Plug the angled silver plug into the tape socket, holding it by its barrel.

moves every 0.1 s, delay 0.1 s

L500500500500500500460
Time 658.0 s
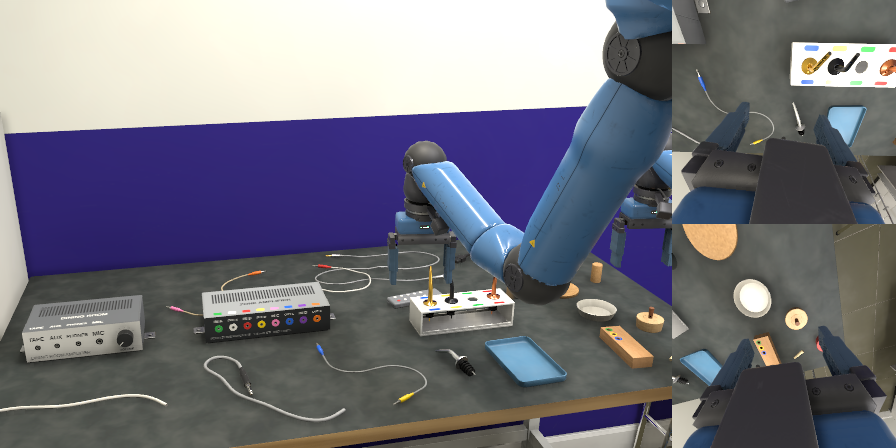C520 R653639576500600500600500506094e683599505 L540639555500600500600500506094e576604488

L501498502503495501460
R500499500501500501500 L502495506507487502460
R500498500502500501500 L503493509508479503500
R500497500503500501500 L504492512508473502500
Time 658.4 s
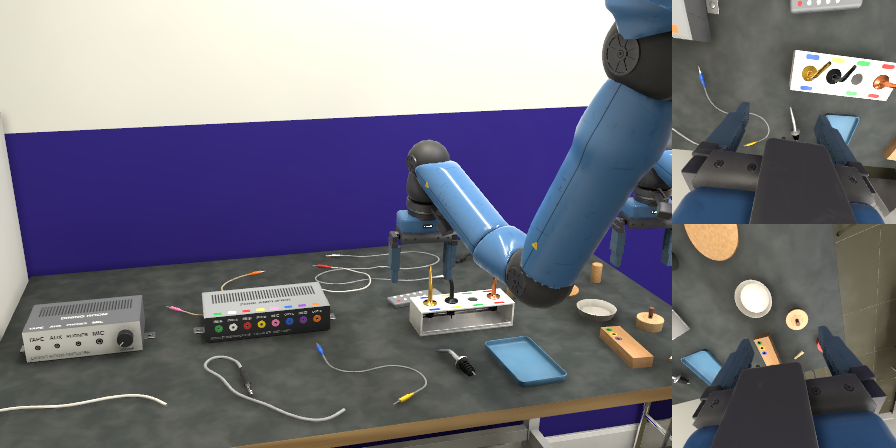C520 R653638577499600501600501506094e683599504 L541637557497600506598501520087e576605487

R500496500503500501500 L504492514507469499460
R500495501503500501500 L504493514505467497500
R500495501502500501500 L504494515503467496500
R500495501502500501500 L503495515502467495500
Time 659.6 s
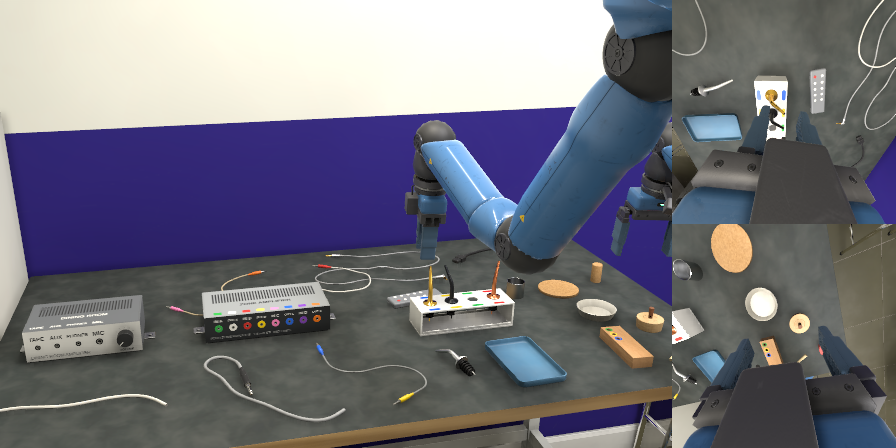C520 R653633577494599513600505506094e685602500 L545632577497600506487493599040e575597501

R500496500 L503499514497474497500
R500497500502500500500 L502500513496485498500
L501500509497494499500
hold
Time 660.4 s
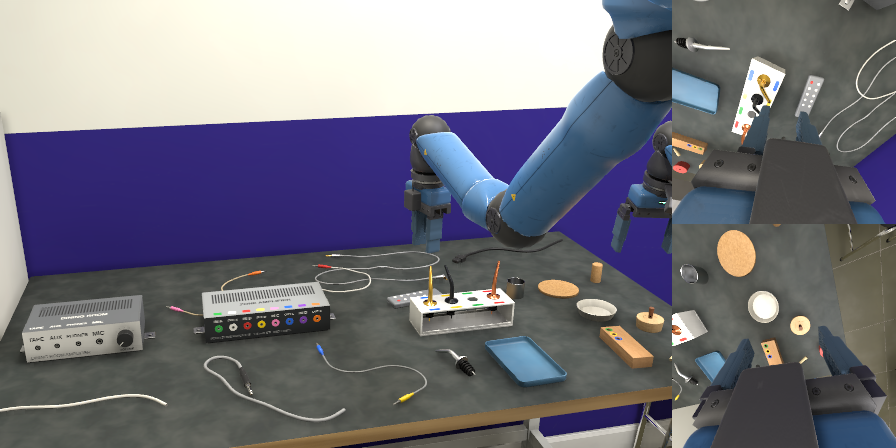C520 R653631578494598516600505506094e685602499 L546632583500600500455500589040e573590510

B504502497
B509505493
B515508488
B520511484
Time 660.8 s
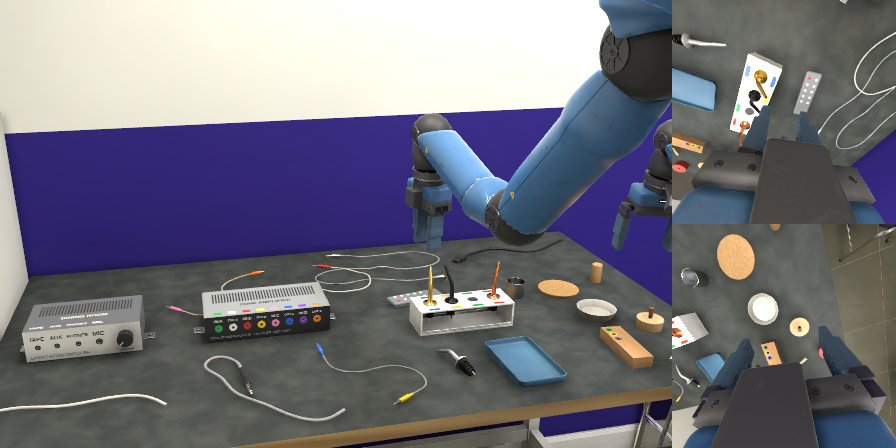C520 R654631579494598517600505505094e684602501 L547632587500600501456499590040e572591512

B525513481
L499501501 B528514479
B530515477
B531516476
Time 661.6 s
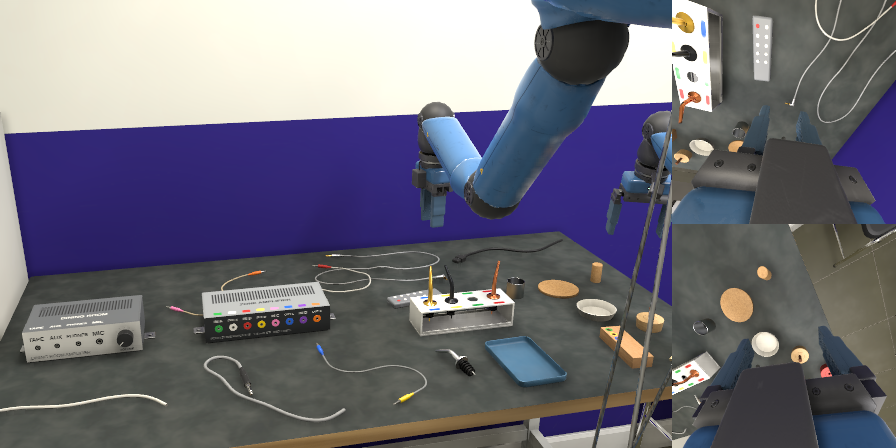C520 R659631602496599517600505492094e679602519 L554633624500600500469500595040e570591545

B517508487
B511506491
hold
hold
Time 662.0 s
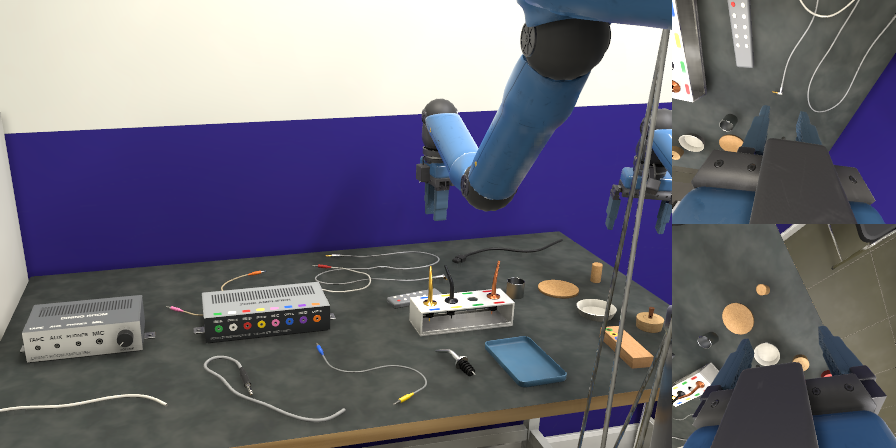C520 R661632609497599517599505488094e679602525 L557633634500600500472500596040e570591556

hold
hold
hold
hold
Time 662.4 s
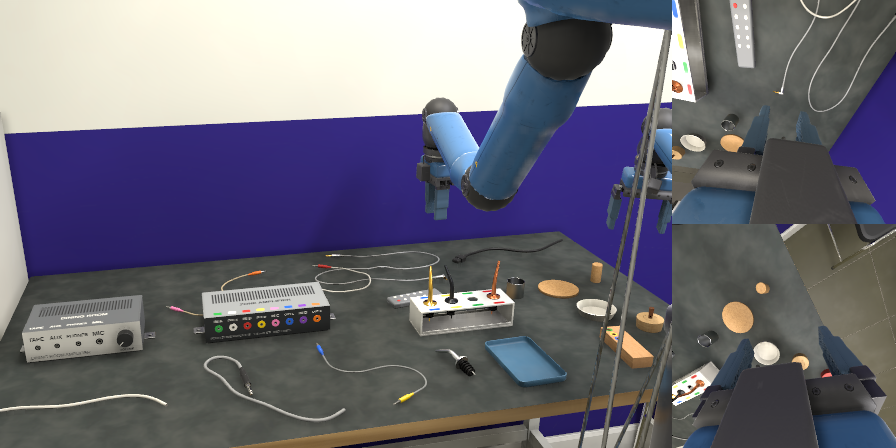C520 R661631608497598517599505488094e678602525 L557632633500600500472500596040e570591556

L501512501500500500480
L502523499
L502532498
L502537499500501500500
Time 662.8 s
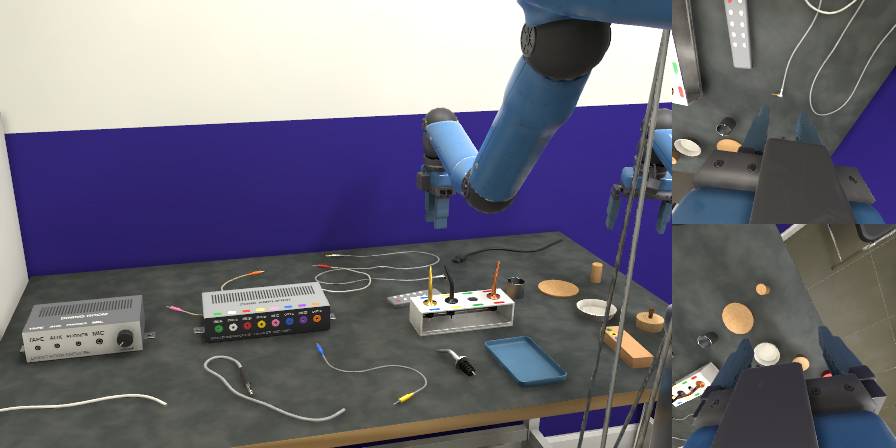C520 R661631608497598517599505488094e678602525 L558639633500600500472500596040e570591555

L503540500
L503540501
L502540500
L501538500
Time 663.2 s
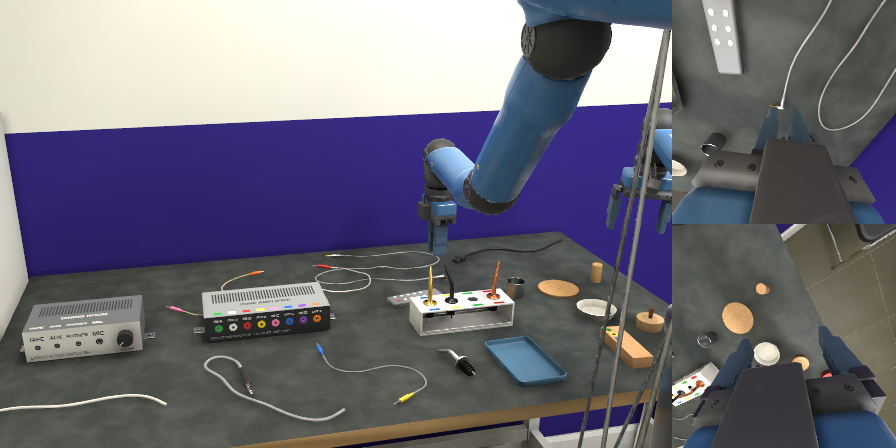C520 R661631608497598517599505488094e678602525 L559657633500600499473501596020e571592554

L501529500
L500518499
L500509499
hold
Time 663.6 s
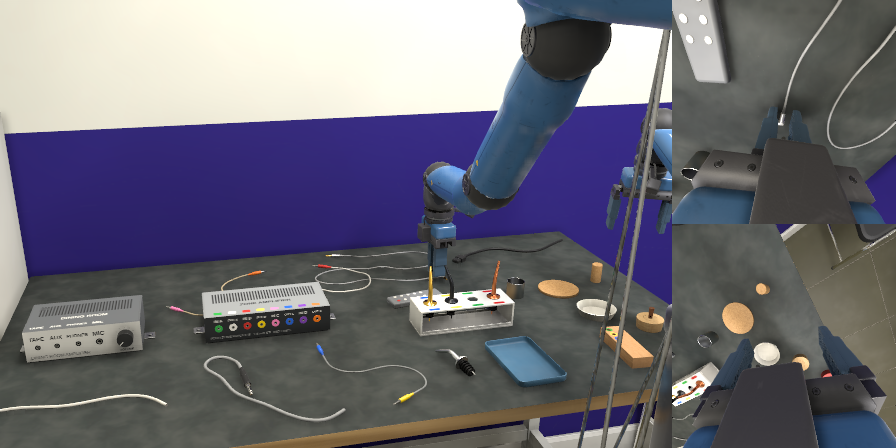C520 R661631608497598517599505488094e678602525 L559669633500600500473501596020e571590556

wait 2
L500500500
L500502499
L500503499
L500504499
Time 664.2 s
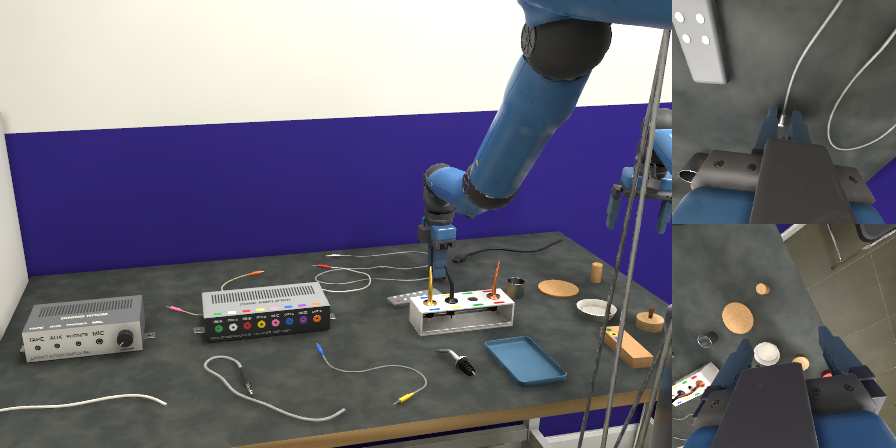C520 R661631608497598517599505488094e678602525 L559670633500600500473500596020e571590556

L500504500
L500504500
L500503500
L500503500
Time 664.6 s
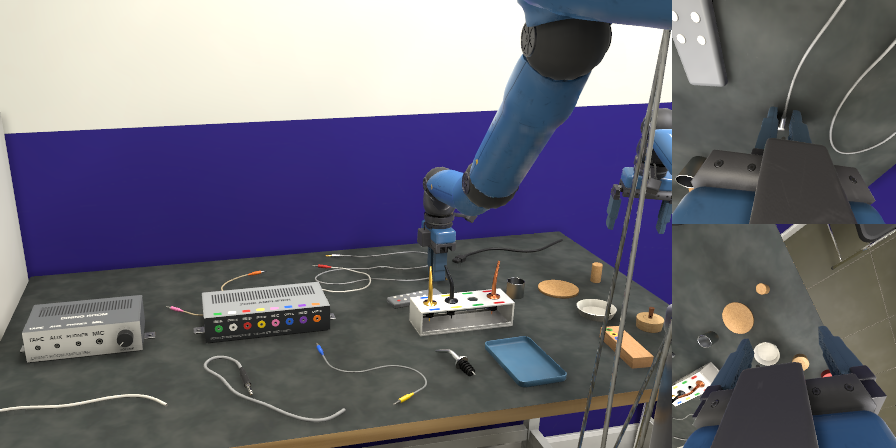C520 R661631608497598517599505488094e678602525 L559672633500600500473500596020e571590557

L500504500
L500500500
hold
hold
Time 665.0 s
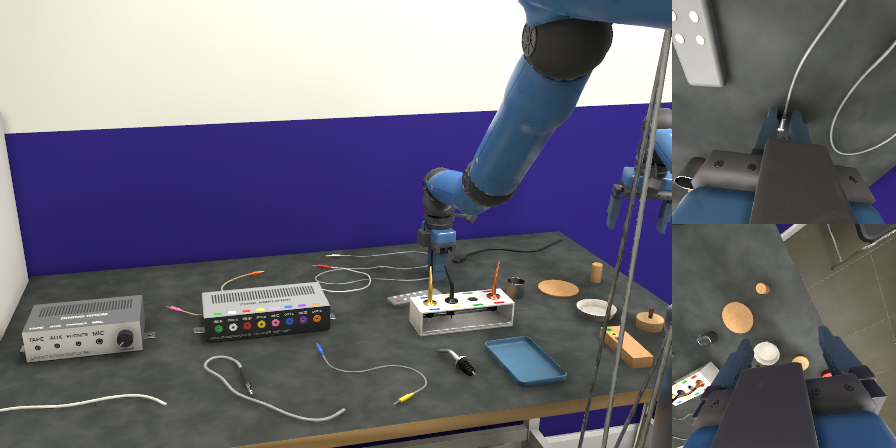C520 R661631608497598517599505488094e678602525 L559672632500600500473500596020e571589557

hold
L500500499
hold
L500500499500500500480
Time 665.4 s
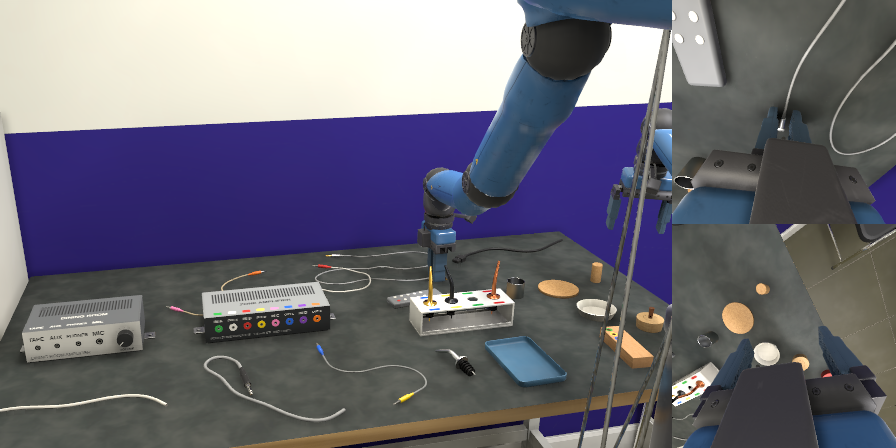C520 R661631608497598517599505488094e678602525 L559672633500600500473500596020e571590557

hold
L500500500
hold
L500500500500501500500
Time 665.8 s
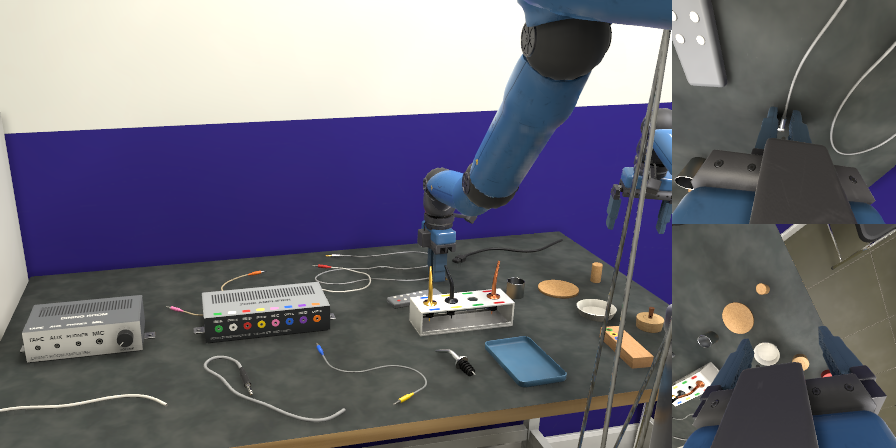C520 R661631608497598517599505488094e678602525 L559672633500600500473500596020e571590557

hold
L500500500500500500500
hold
hold
L510494502500503500500
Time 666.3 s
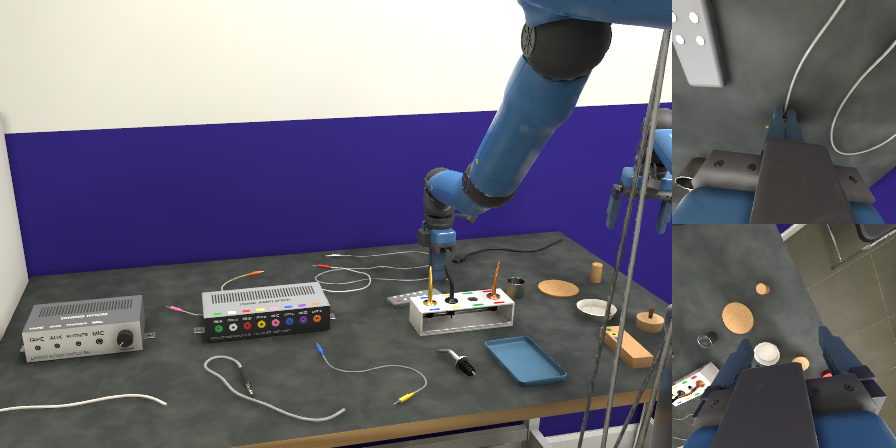C520 R661631608497598517599505488094e678602525 L559672633500600500473500596006e571590557

L521488504500508500500
L527484505500517500500
L528482505500525500500
L529481504500529500500
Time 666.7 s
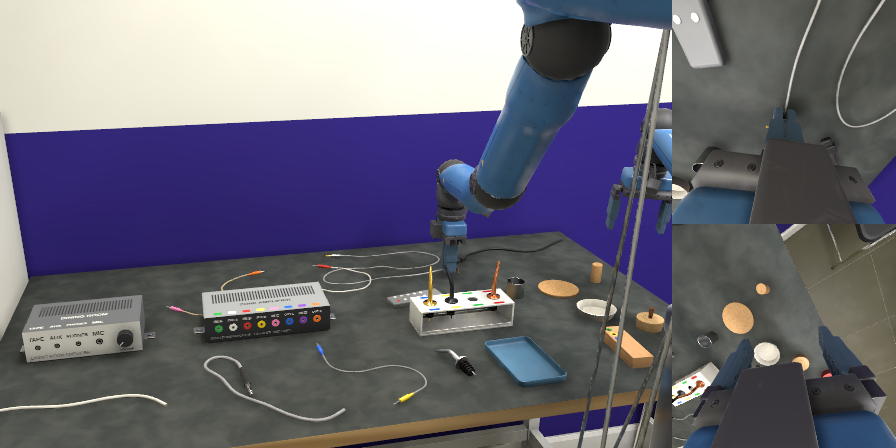C520 R661631608497598517599505488094e678602525 L568666635500600500492500600006e574590557

L529481504500530500500
L528481503500530500500
L527481503499529500500
L527480503499529500500
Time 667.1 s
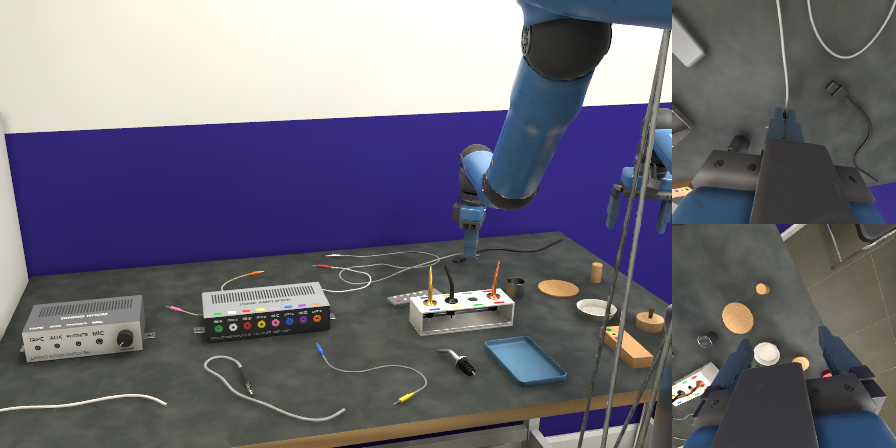C520 R661631608497598517599505488094e678602525 L581658636500600500537500593006e580590557

L528479503500530500500
L528479503500530500500
L527479502500529500500
L526479501500529499500
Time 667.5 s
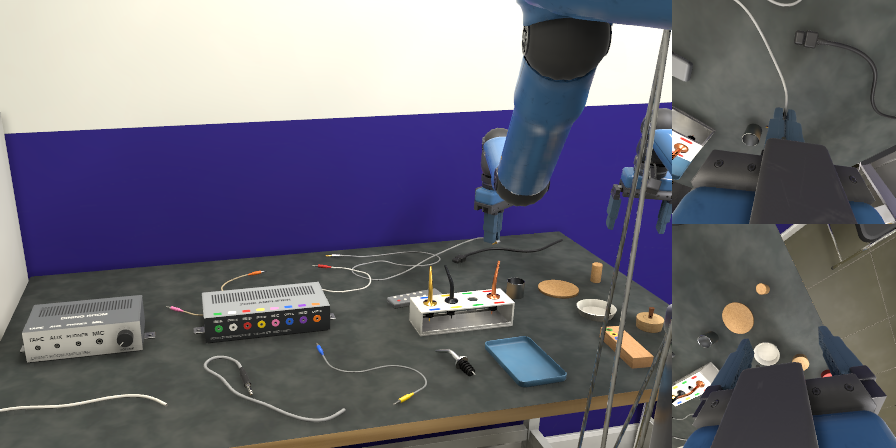C520 R661631608497598517599505488094e678602525 L593649638499600500574501567006e585589558

L525480501500528500500
L520484501500522500500
L513490501499514500500
L506495500499507500500
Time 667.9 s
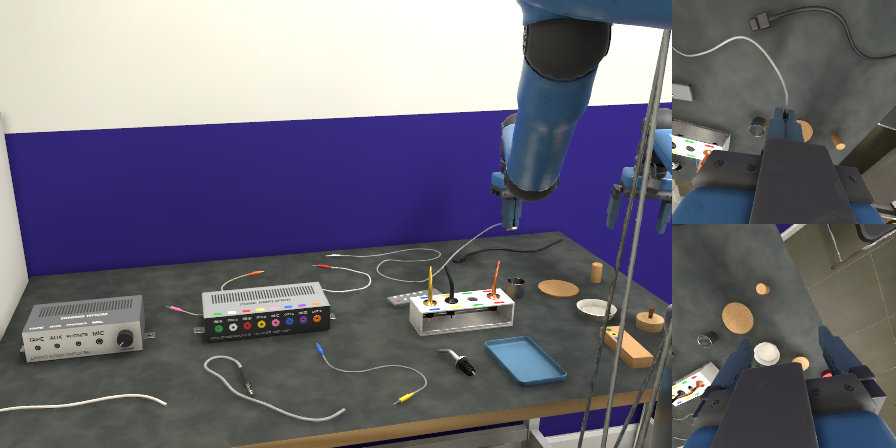C520 R661631608497598517599505488094e678602525 L603641639500600500594500535006e590587560

L501498500500502500500
L500500500
hold
hold
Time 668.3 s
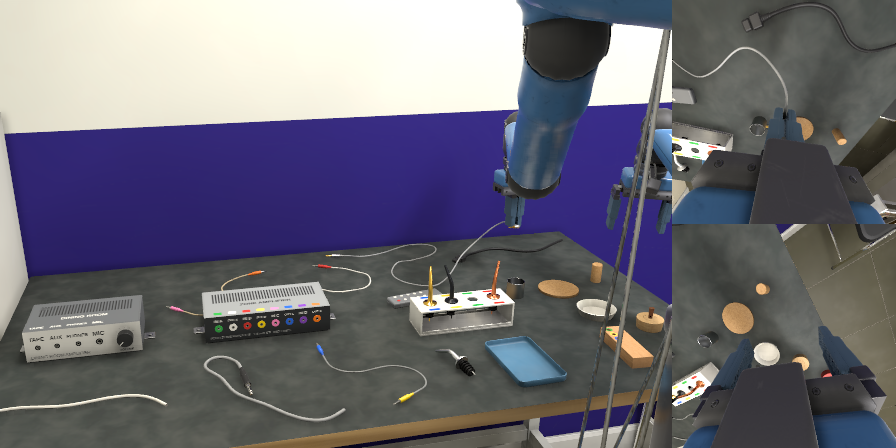C520 R661631608497598517599505488094e678602525 L603641639500600500595500532006e590586560

hold
B499502500
B497506500
B494510500
B491513500
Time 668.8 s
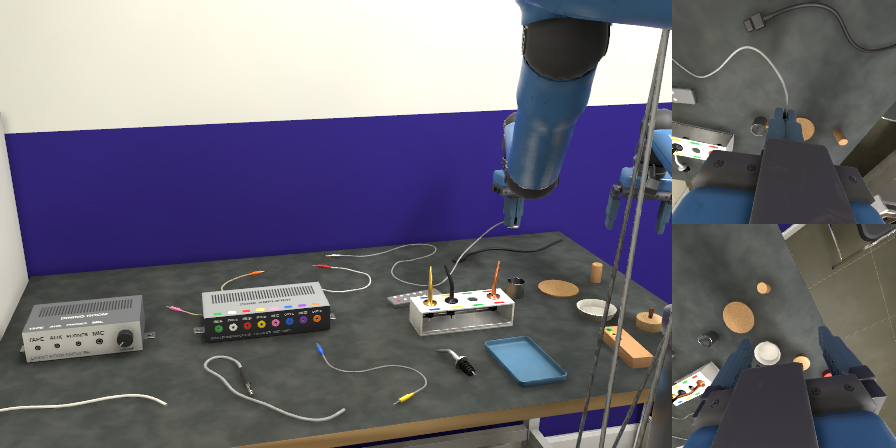C520 R660631608497598517599505488094e677602525 L602641638499600500595501532006e589586560

B489517500
B487521500
B485524500
B483528500
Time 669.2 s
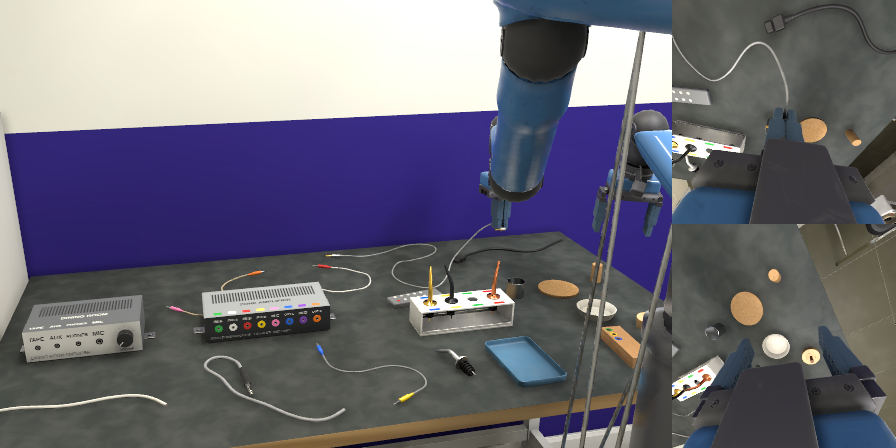C520 R651631603497598517599505488094e669602521 L593641634499600500595501532006e581586556

B481531500
B479534500
B477536500
B476539500
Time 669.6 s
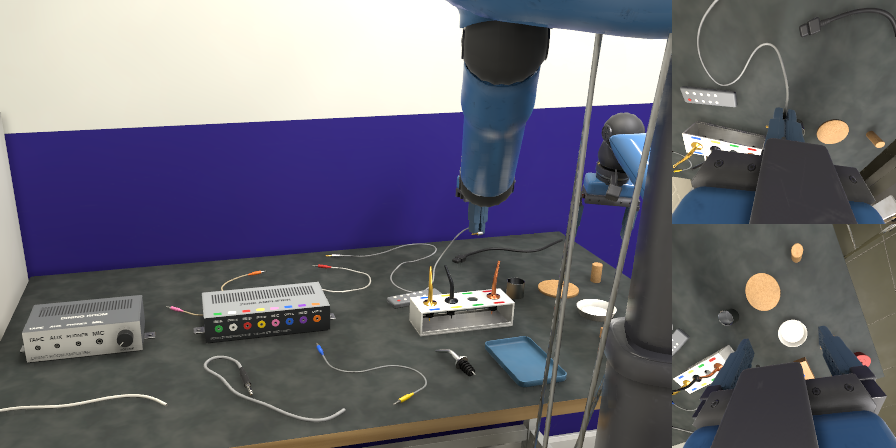C520 R636631596497598517599505488094e655602514 L578641627499600500595501532006e567586550

B475541500
B473543500
B472544500
B472546500
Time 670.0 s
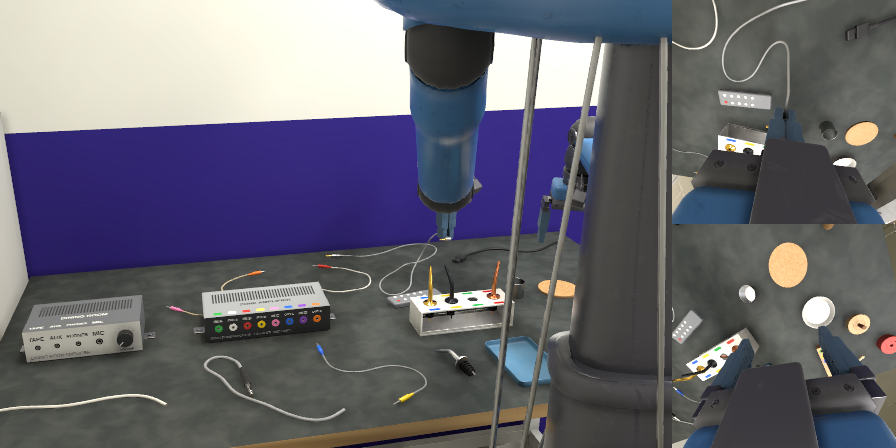C520 R616631587497598517599505488094e636602505 L558641618499600500595501532006e548586541

B471547500
B470547501
B470547501
B471548500
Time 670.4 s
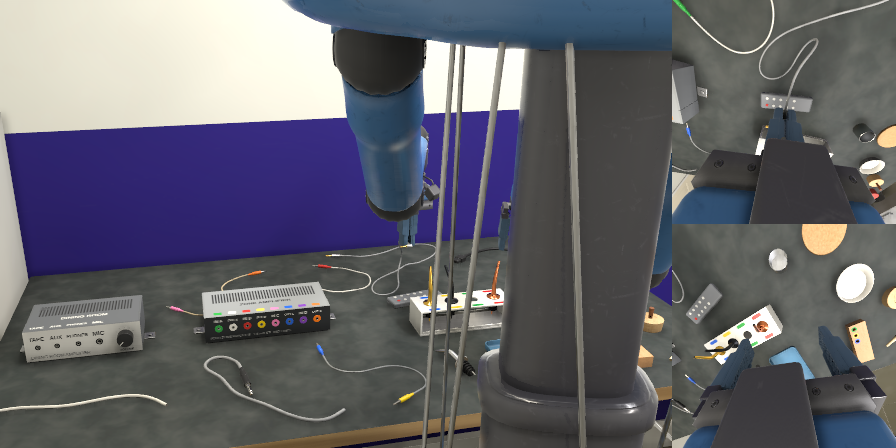C520 R593631577497598517599505488094e614602495 L536641608500600500595500532006e526587530

B471548500
B471547500
B472545500
B473544500
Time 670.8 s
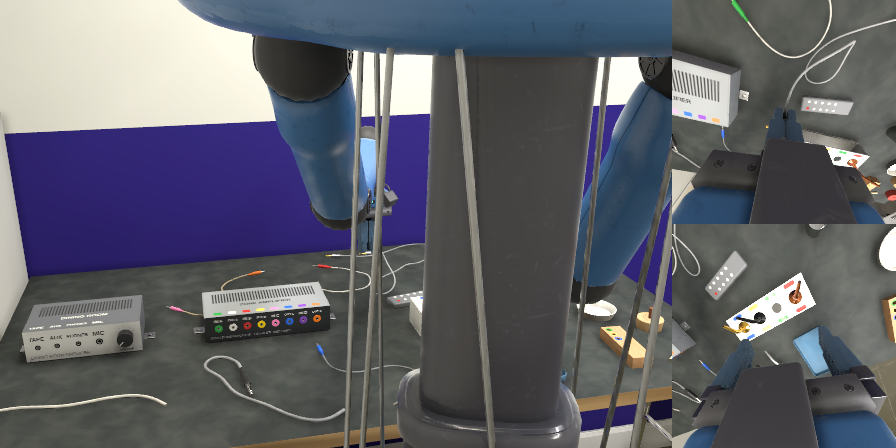C520 R571631566497598517599505488094e591602485 L513641597500600500595500532006e503587520

B474543500
B474541500
B476538500
B478536500
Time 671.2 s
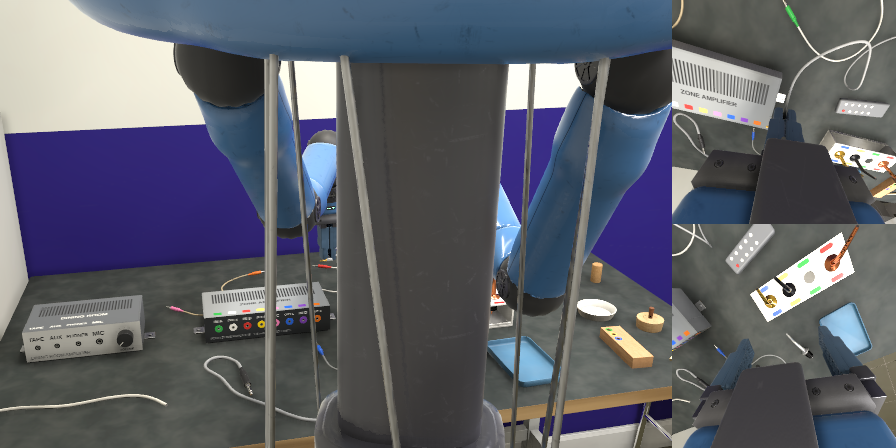C520 R551631557497598517599505488094e571602475 L493641588500600500595500532006e483587510

B480533500
B481530500
B483527500
B485524500
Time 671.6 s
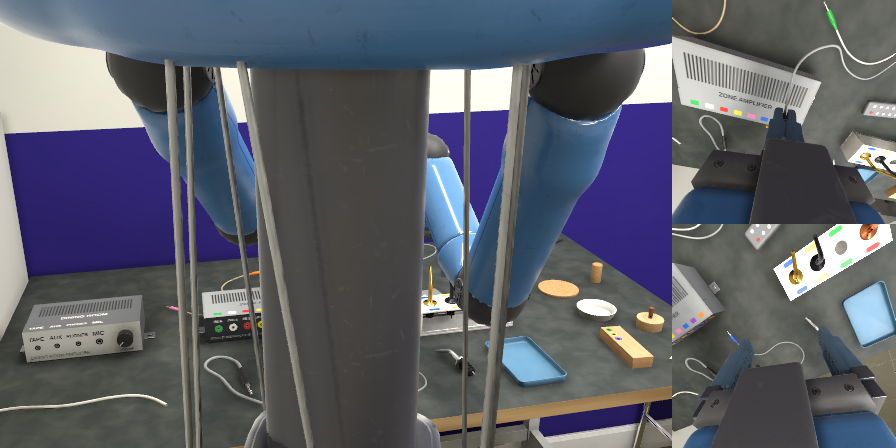C520 R536631550497598517599505488094e555602468 L478641581500600500595500532006e467587503

B487521500
B490517500
B492513500
B494509500
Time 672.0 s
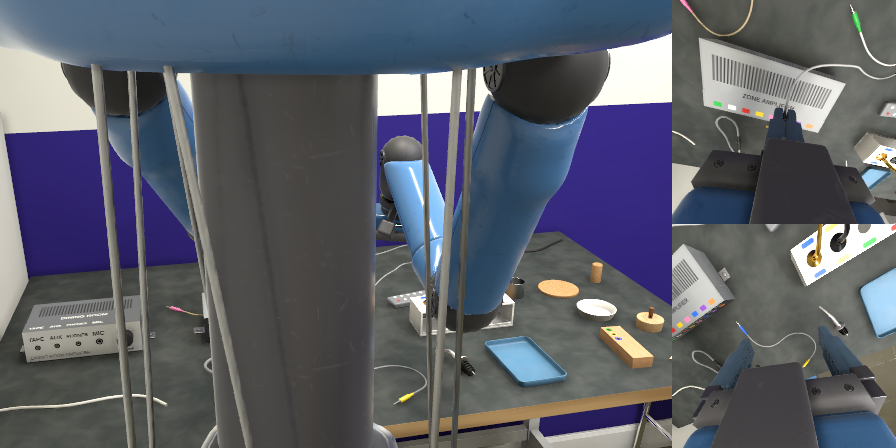C520 R526631546497598517599505488094e545602463 L469641577500600500595500532006e457587499

B497505500
hold
hold
hold
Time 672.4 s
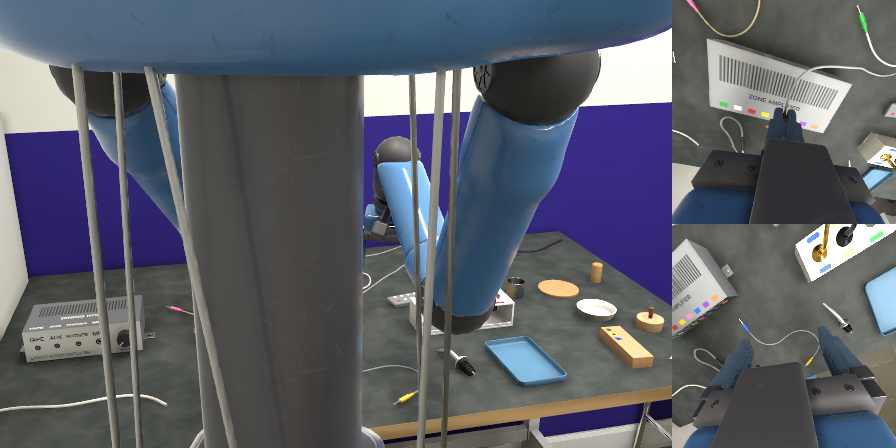C520 R525631545497598517599505488094e542602462 L467641576500600500595500532006e454587497

hold
hold
L487500490500508501500
L474501481501516501500
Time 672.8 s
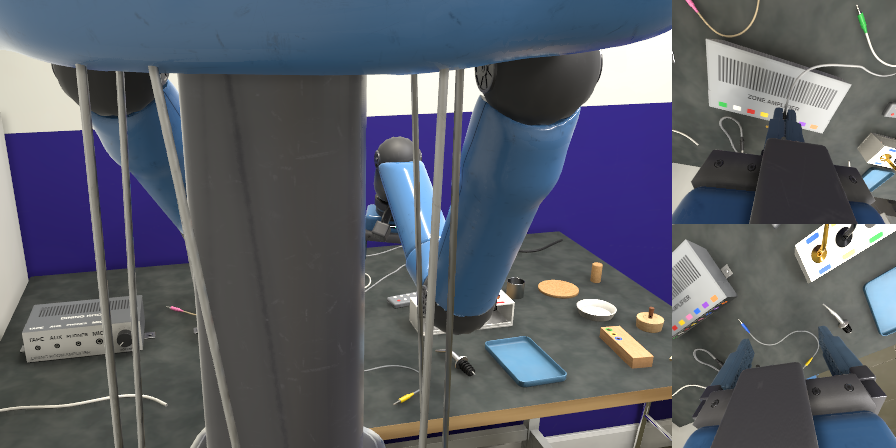C520 R525631545497598517599505488094e542602462 L466641576499600500595501530006e454586497

L463503473501521502500
L457503469500525503500
L455503467499527503500
L455503467499527504500
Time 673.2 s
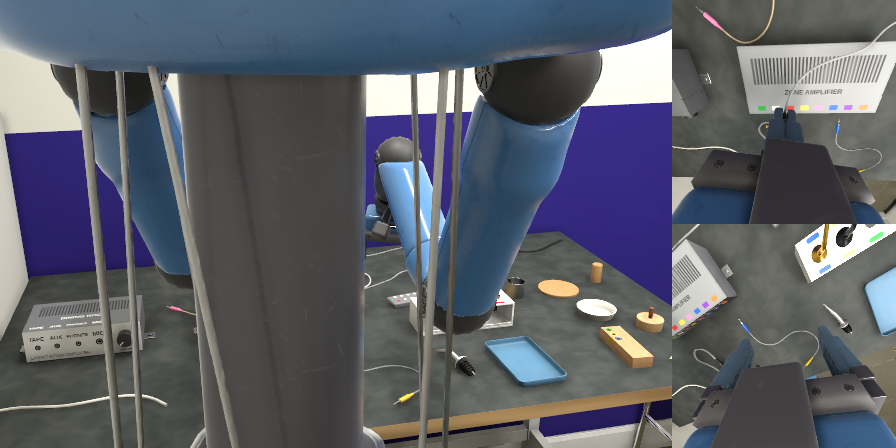C520 R525631545497598517599505488094e542602462 L450642563497600502600503496006e448597485

L455503467499527504500
L455503468499527504500
L454504469498527505500
L453506469497527505500
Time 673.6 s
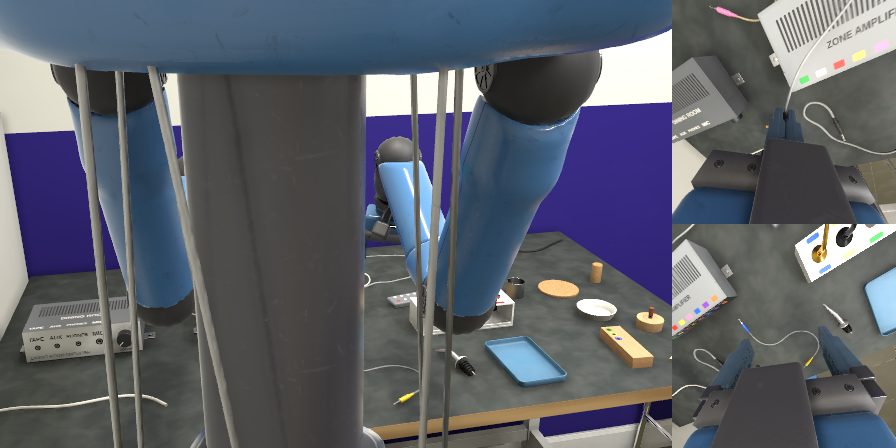C520 R525631545497598517599505488094e542602462 L430643548492600503589508456006e441605471

L453508470496527504500
L452509471494527504500
L452511473493527504500
L452513476494527503500
